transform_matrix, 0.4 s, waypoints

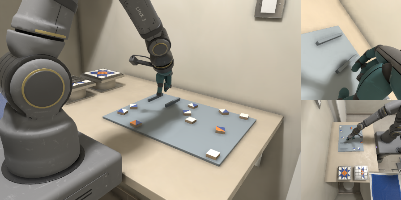R 497 29 73, 0 0 -100, 97 25 0, 21, tips 13 16 91, 14 62 91, 5 36 62. Base. Camera -129 -400 346, 74 57 -36, 62 -78 3
matrix: -0.248 0.969 -0.003 0.497 0.969 0.248 0.004 0.029 0.004 -0.002 -1.000 0.073; gripper: 0.021; thumb: 0.013 0.016 0.091; index: 0.014 0.062 0.091; middle: 0.005 0.036 0.062
base: 0.000 0.000 0.000

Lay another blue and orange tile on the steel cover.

matrix: -0.361 0.932 -0.003 0.502 0.932 0.361 0.006 -0.153 0.006 -0.001 -1.000 0.052; middle: 0.005 0.037 0.062
base: 0.000 0.000 -0.001
